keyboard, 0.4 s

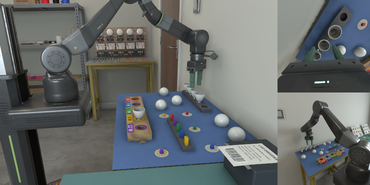R 280 256 982, 0 100 0, -69 0 -73, 58. Base. Camera 1148, -1 29 96, 100 2 0

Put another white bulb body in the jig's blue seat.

> f10
